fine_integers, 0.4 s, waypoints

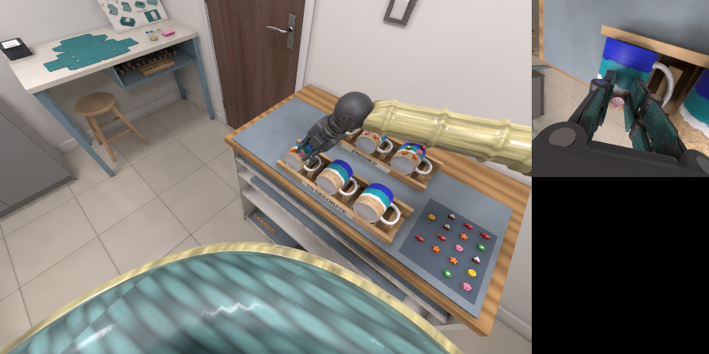R 618 186 915, 10 43 -90, -20 -88 -44, 23. Base. Camera 114 38 1437, 52 31 -80, 52 -86 0
61811,18558,91522,-26706,3026,-781,2294,0,0,0

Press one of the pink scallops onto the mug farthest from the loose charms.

61751,18285,92193,-26732,3135,-820,3351,-47,0,0
